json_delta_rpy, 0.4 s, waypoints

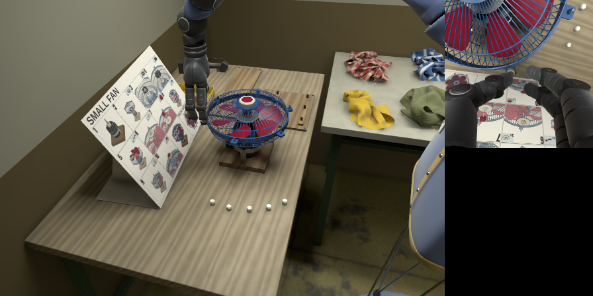R 770 -16 196, -2 4 -100, -27 96 4, 18, tips 0 -21 176, 15 20 179, -15 19 178. Base. Camera 317 779 782, 34 -70 -62, -91 -41 -4

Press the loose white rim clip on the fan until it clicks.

{"arm": {"position": {"x": -5.0, "y": 6.1, "z": -17.6}, "rotation": {"roll": -2.0, "pitch": -1.5, "yaw": -0.1}, "thumb": {"thumb_x": 0.0, "thumb_y": 0.2, "thumb_z": 0.0}, "index": {"index_x": 0.0, "index_y": -0.7, "index_z": -0.1}, "middle": {"middle_x": 0.0, "middle_y": 0.5, "middle_z": 0.6}}, "base": {"forward": 0.0, "left": -0.1, "turn_left": -0.1}}
